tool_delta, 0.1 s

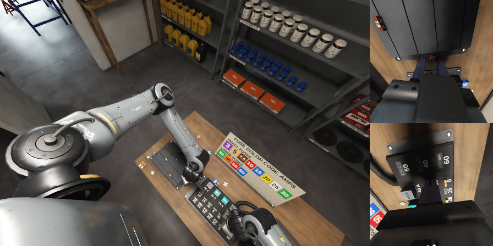R 192 830 -58, 0 100 0, -72 0 -70, 4. L 32 876 127, 0 100 0, 90 0 43, 31. Base. Camera 893, 0 88 48, 100 0 0

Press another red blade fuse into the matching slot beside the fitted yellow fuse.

R500500502500500500496 L500500500500500500478 B500500500
